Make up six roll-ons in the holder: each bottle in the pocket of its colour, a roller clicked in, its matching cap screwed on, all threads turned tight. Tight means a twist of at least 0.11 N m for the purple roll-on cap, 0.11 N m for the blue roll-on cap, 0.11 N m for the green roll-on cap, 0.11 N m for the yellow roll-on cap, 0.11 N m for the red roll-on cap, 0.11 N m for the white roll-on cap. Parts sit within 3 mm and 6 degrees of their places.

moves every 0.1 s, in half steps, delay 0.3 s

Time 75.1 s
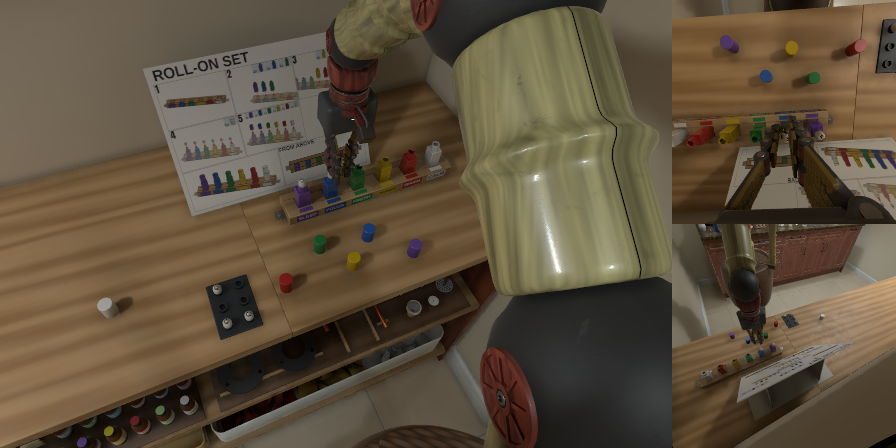C555 R513666398500600498408499462013e528532316

R514516512
R504510499
R501500496
hold
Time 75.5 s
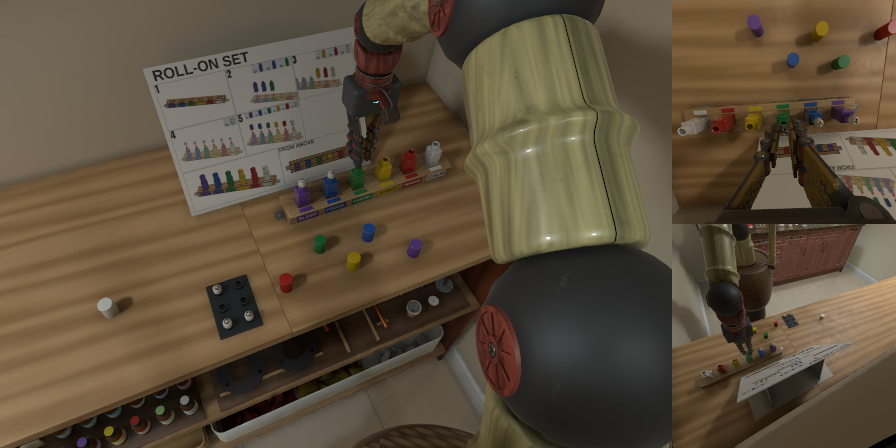C555 R524668411500600498408499462013e533539324

hold
hold
hold
R500504498
R501510496
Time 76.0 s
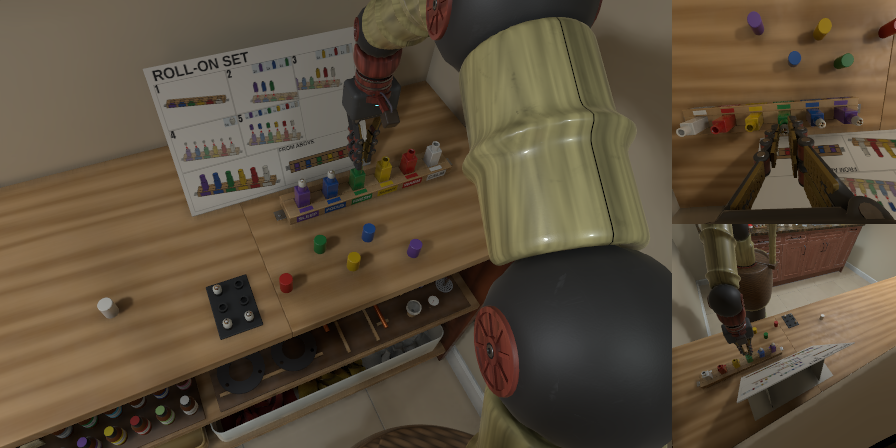C555 R524669411500600499408500462013e533539324

R501514496
R500512498
R500512498
R501512496
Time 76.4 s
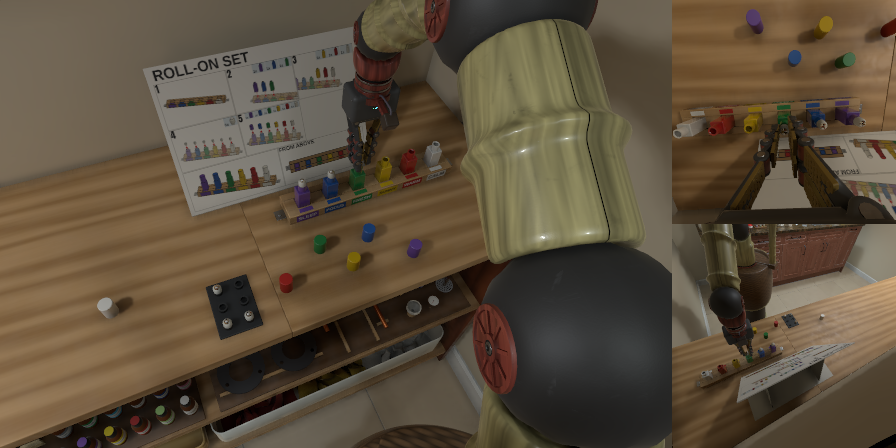C555 R524671411500600499408500462013e533540325

R501512496
R501514496
R501516496
R501514494
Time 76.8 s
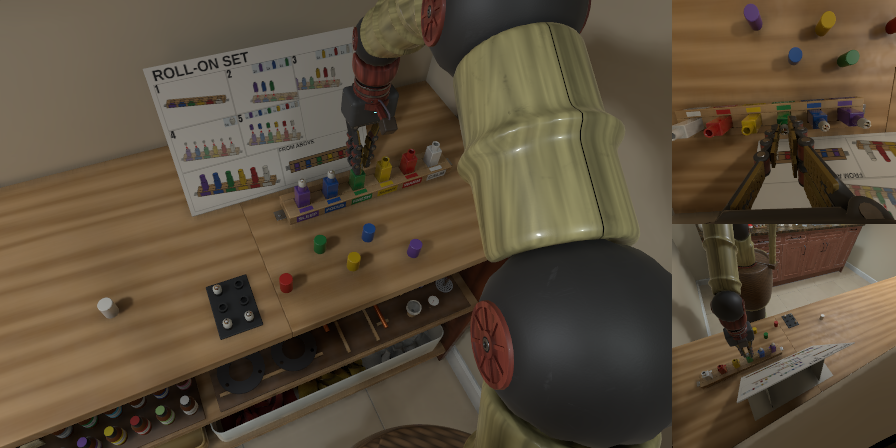C555 R524673411500600499408500462013e533542326

R501506494
R501498494
R501492494
R501488494
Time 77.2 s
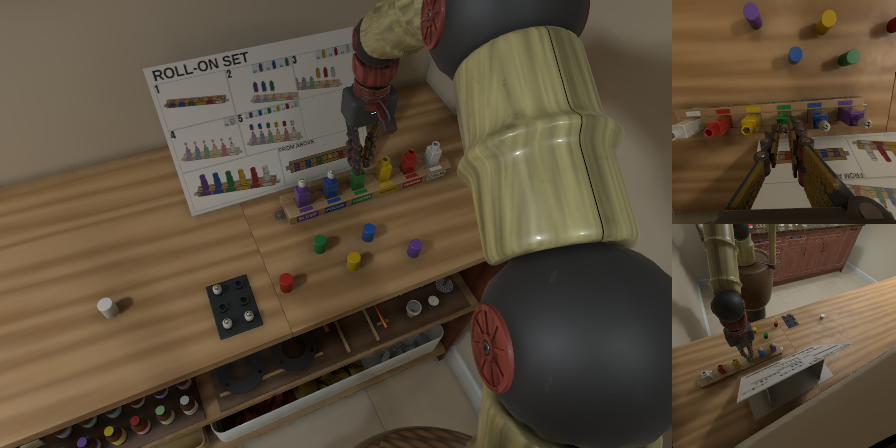C555 R524674412500600499408500462013e533543327

hold
hold
hold
hold
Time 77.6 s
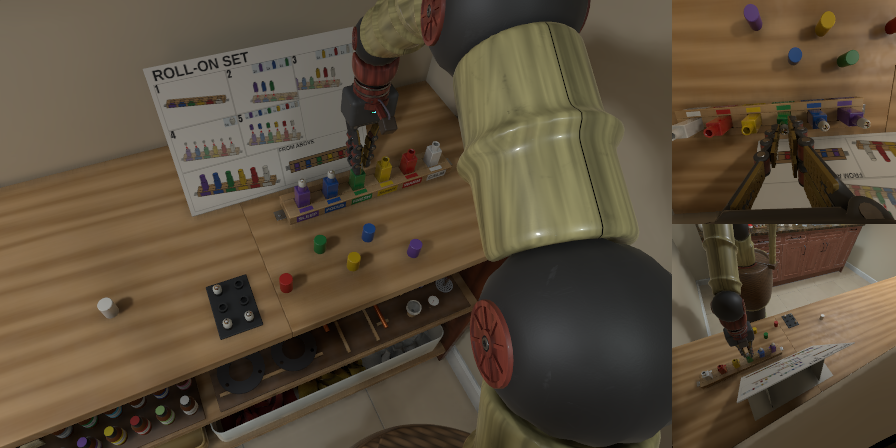C555 R524673411500600499408500462013e533542326

R503500497
R503504497500500500514
hold
hold
R501498496
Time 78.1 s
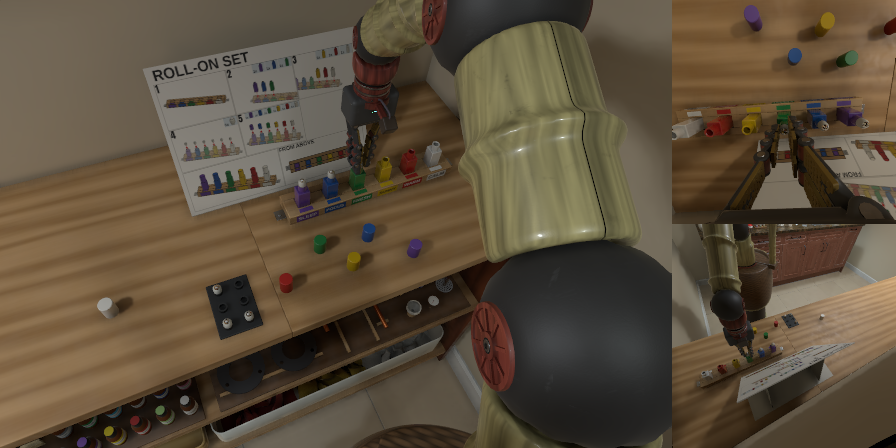C555 R524673411500600499408500462013e533541326

hold
hold
hold
hold
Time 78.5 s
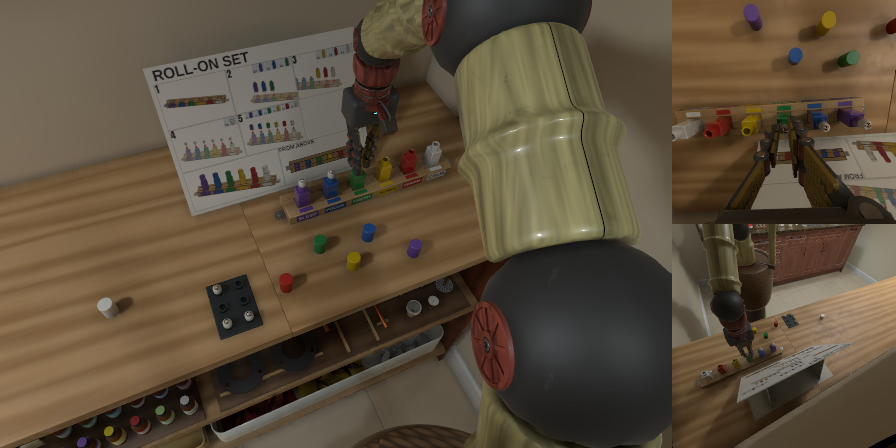C555 R524674411500600499408500462014e533542326

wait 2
R500482498
R497466495
R486446482
R470438465
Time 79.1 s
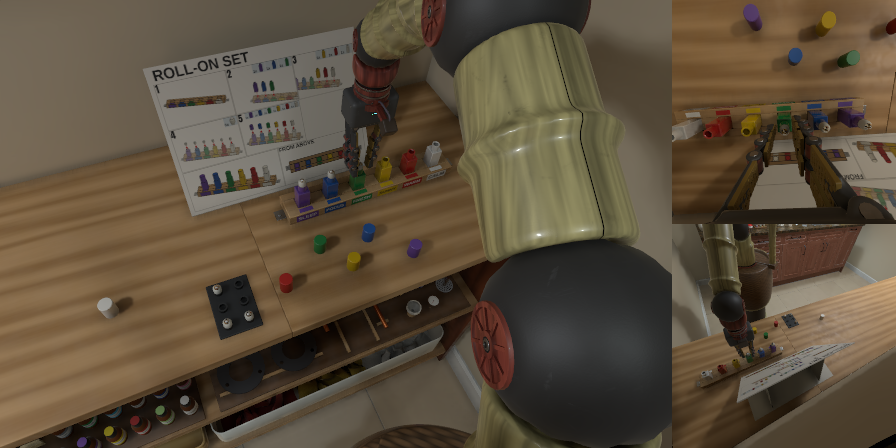C555 R524674411500600499408500462027e533542326

R448448443500498500500
R430470428
R421496420
R421508422
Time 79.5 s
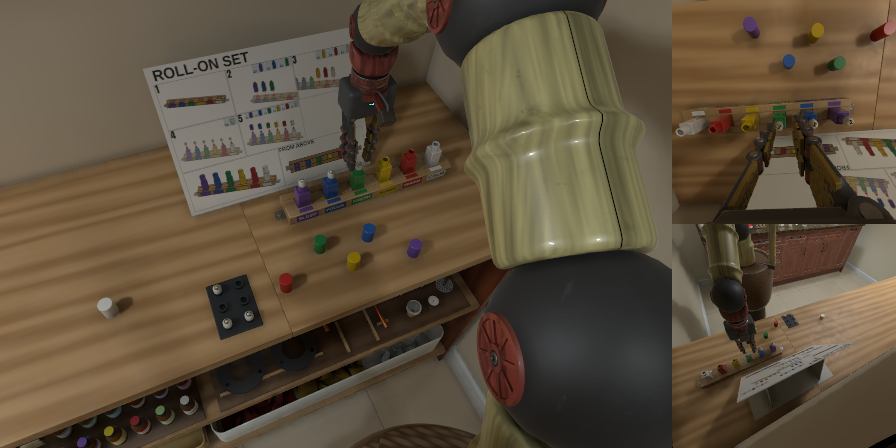C555 R522667409500600499408500462027e532536321

R421518420
R422520418500498502500
R422520418
R424520418
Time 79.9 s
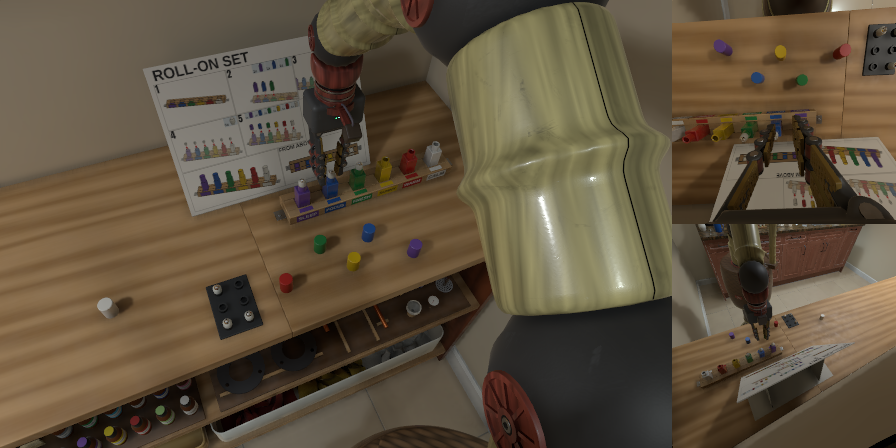C555 R505663393501600500408501461027e525529312

R423520420
R421522420
R421522422498498501500
R421522420
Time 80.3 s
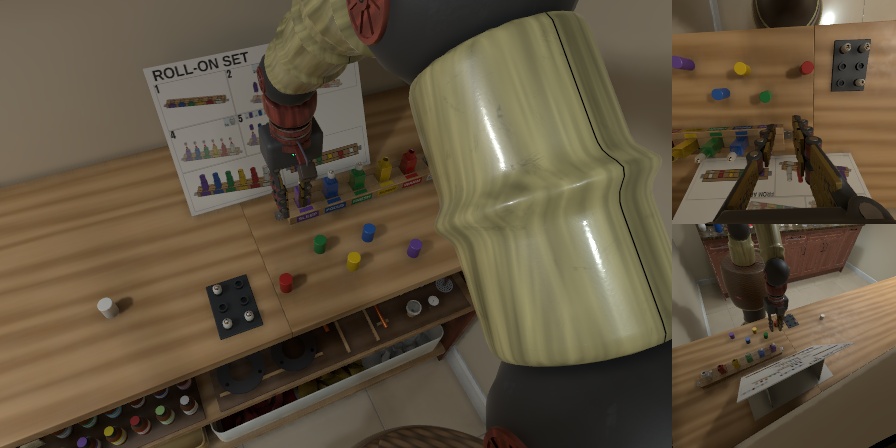C555 R489668377500600500408501460027e517526304

R423526420
R427528423
R437534432
R450536446
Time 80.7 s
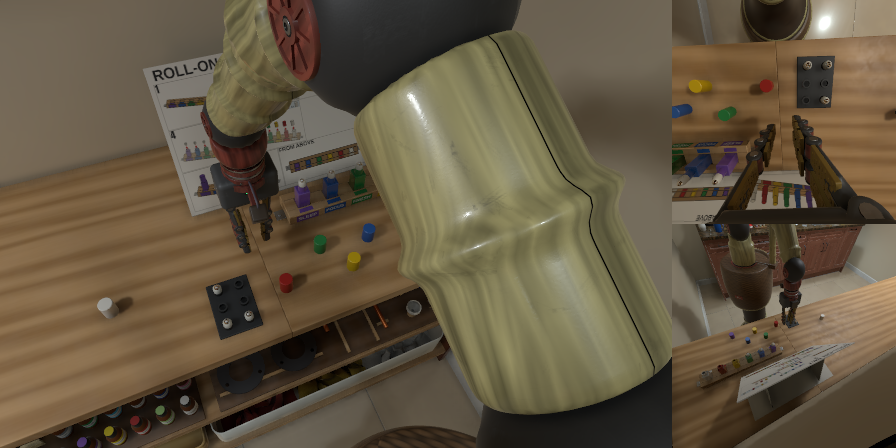C555 R474672363501600500409501459027e508526299

R471534468500498502500
R489524487
R500512498
hold
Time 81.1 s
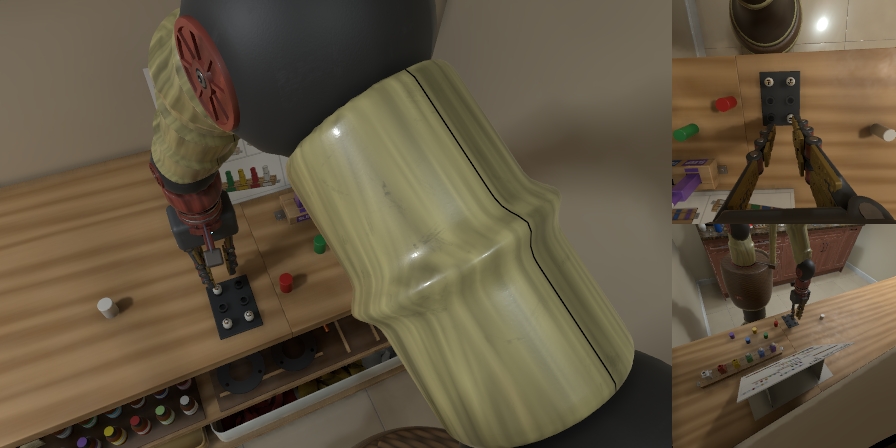C555 R459679349501600500409501459027e499529295

hold
R501496496
R501500496
R502510499
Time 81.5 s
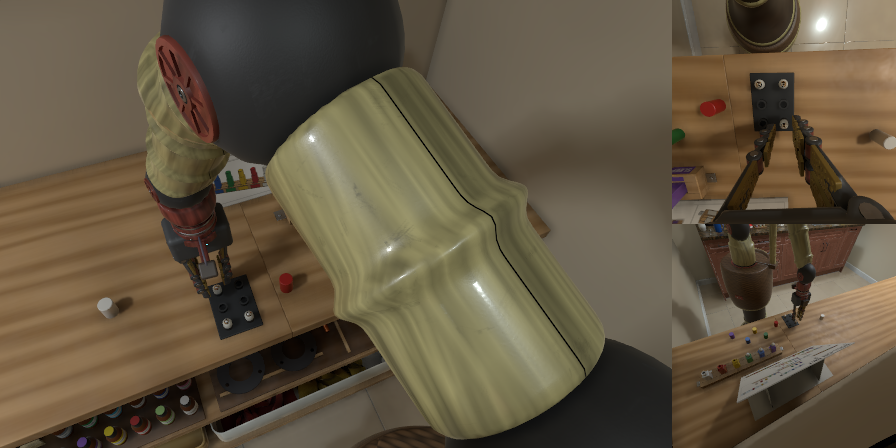C555 R457684347500600499409500458027e497531296

R502520500
R502526500
R500522500500500500480
R500514498
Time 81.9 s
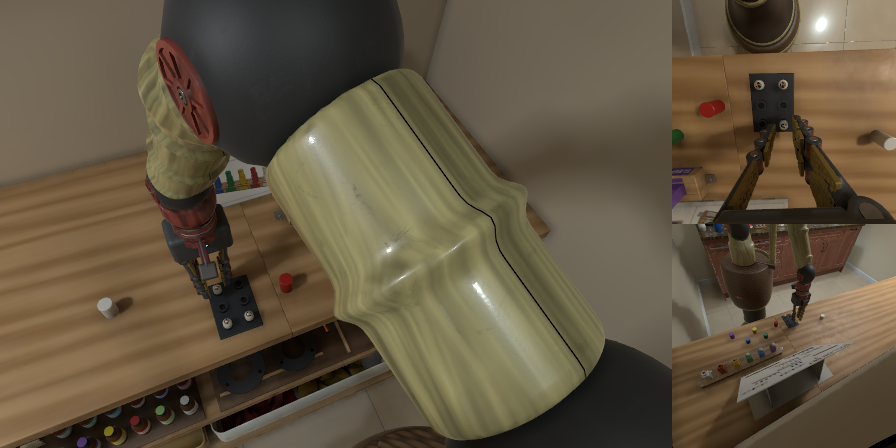C555 R457685346500600499409500458027e497532296

R500504498
hold
hold
hold
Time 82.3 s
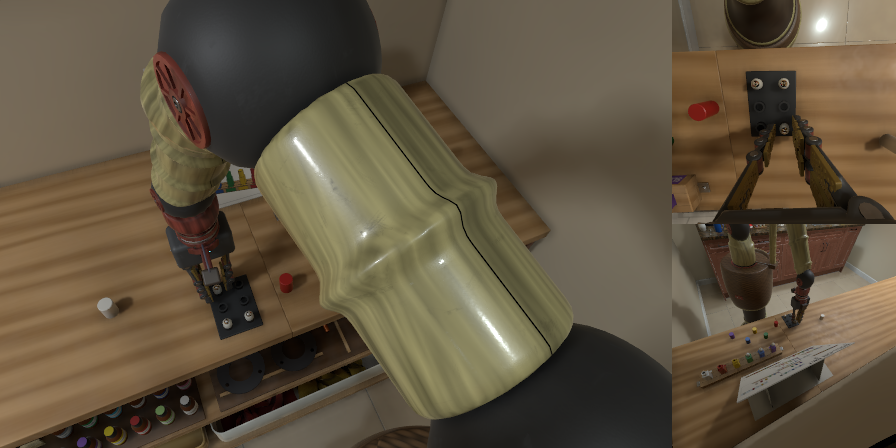C555 R457690347500600499409500458027e495535299

hold
hold
hold
R503484497
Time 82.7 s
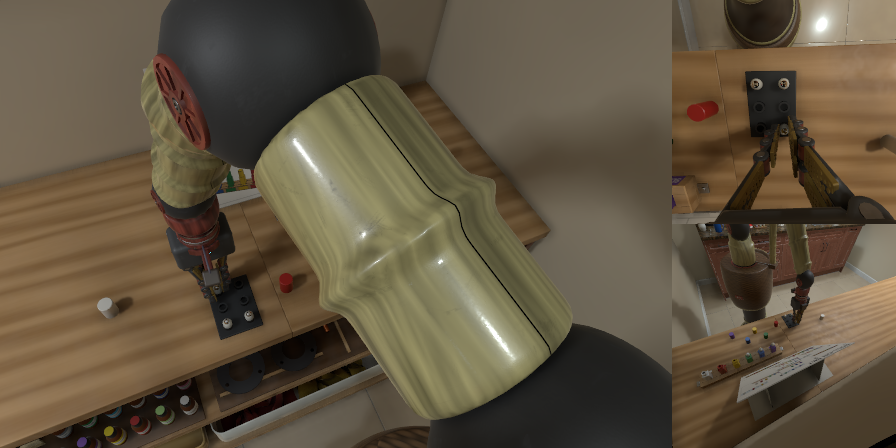C555 R457691347500600499409500458014e495535299

R506468500
R525454517
R546452537
R566456556
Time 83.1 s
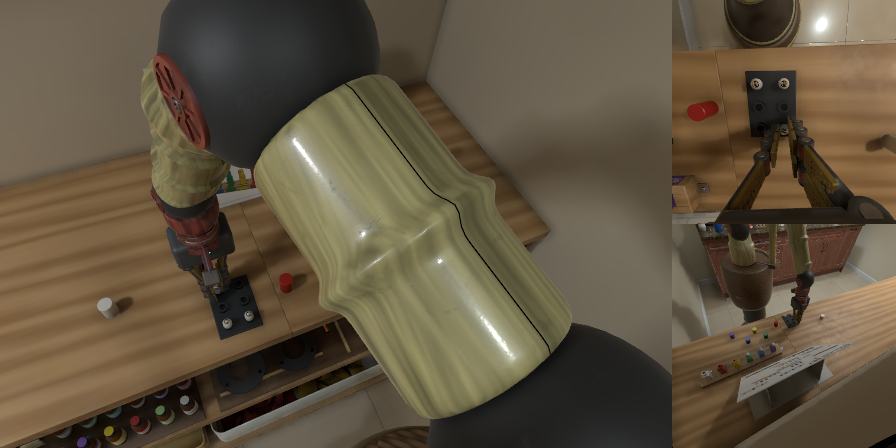C555 R457691347500600499409500458013e495535298

R578462566
R583468569
R583468571
R583470571502500499500
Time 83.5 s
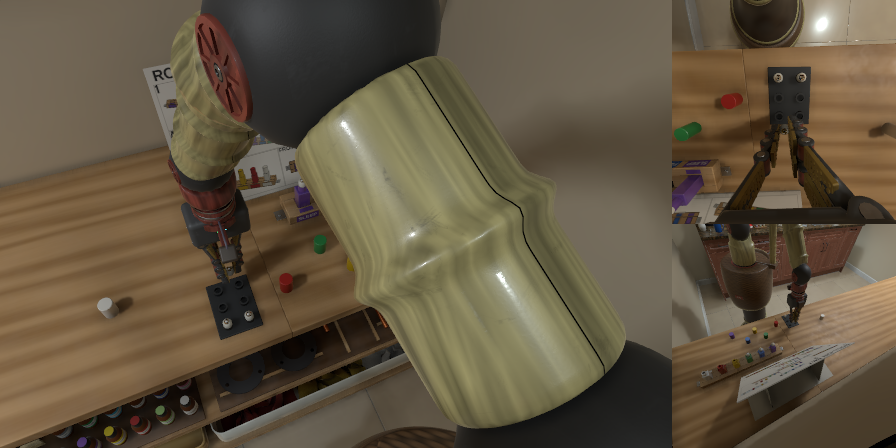C555 R465681354500600499409499458013e503530299

R583472571
R585474569
R585474571
R585474571
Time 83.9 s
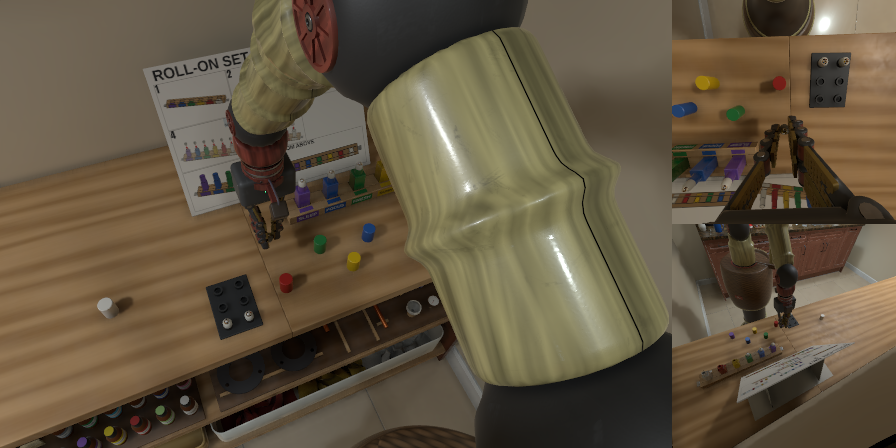C555 R480676367499600498409499458013e513528304

R585472571
R585472571
R585474571
R585474571
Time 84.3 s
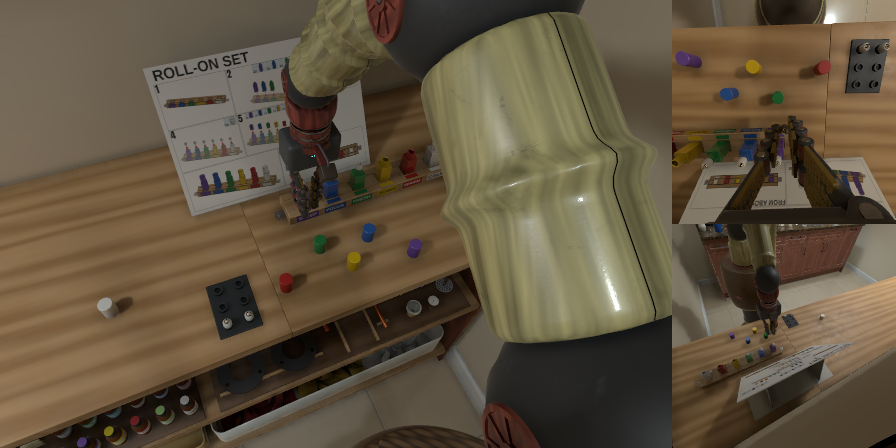C555 R498671382499600499409499458013e522529310

R585478569
R585480571
R583488569
R573502560
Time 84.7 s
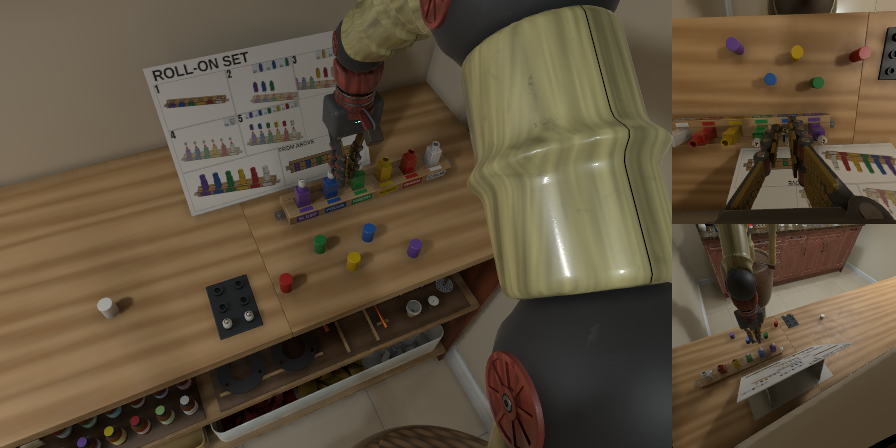C555 R517666399499600498409499459013e530532316

R560516548
R534524527
R513520507
R501510496
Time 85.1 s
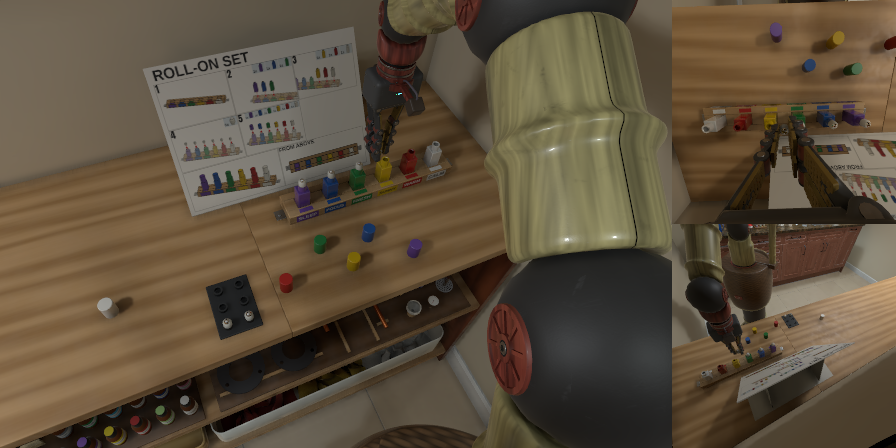C555 R534664414499600498409499458013e538538324

hold
hold
R502498499
hold
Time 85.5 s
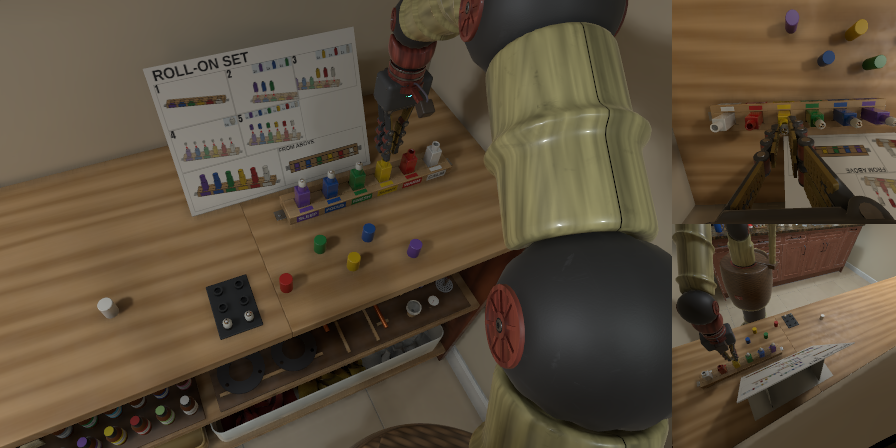C555 R539669417500600499409500459013e540543328

hold
hold
hold
hold
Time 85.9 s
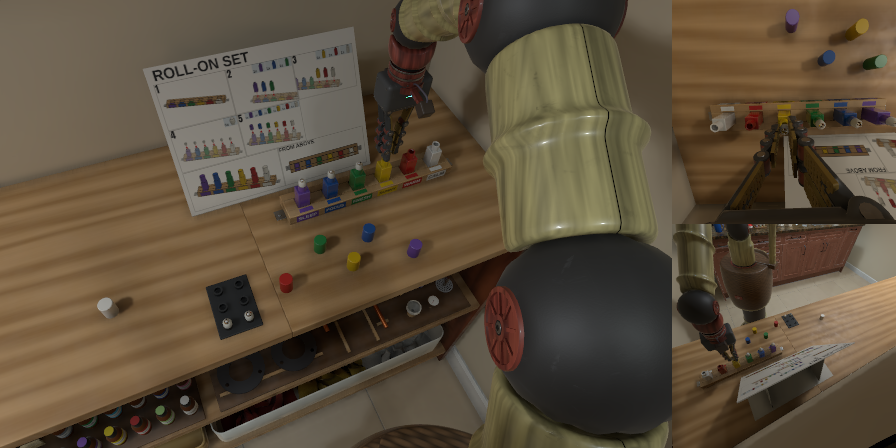C555 R539669418500600499409500459013e540543328

R500498498
hold
hold
R501502496
R501508496
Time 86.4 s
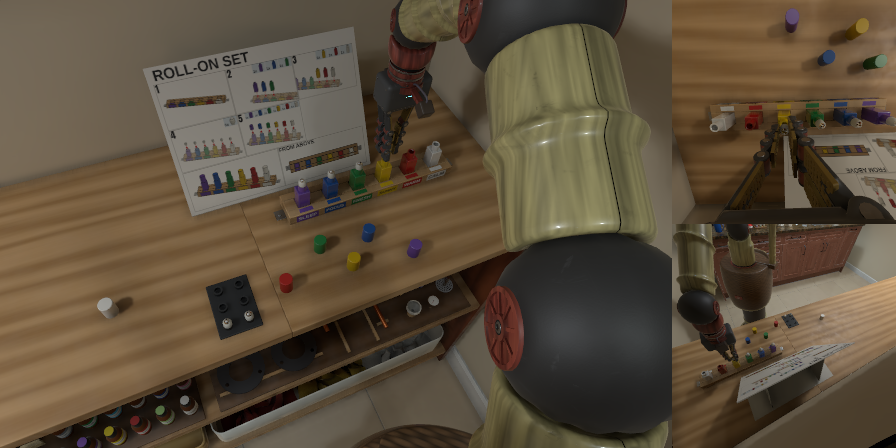C555 R538669418500600499409500459013e540543328

R501514496
R502512499
R503514497
R501514496
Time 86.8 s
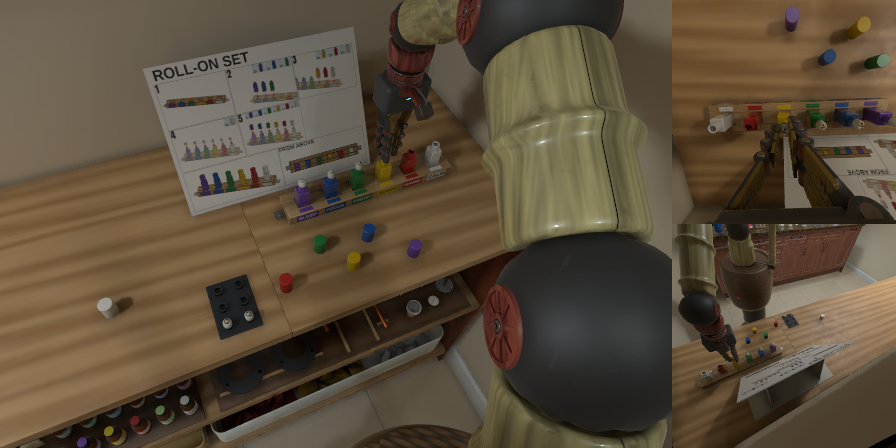C555 R538671418500600499409500459013e540544328

R501512496
R501516496
hold
R501514496
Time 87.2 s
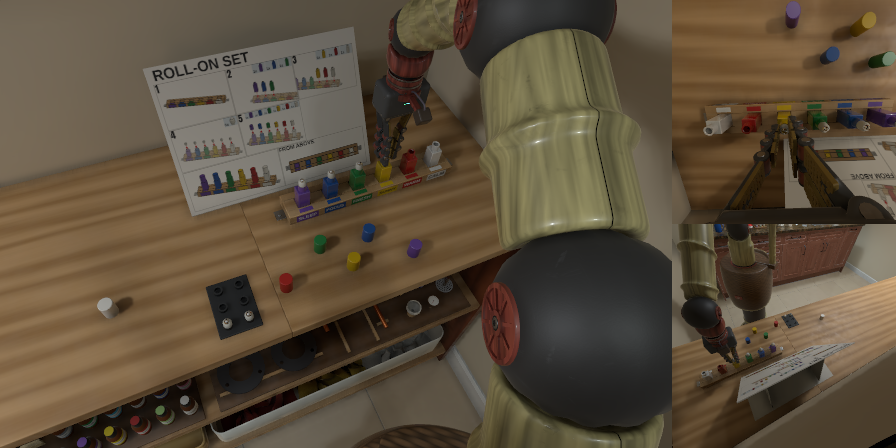C555 R538673418500600499409500459013e540545330

R501506496
R501498494
R501494494
R501490494
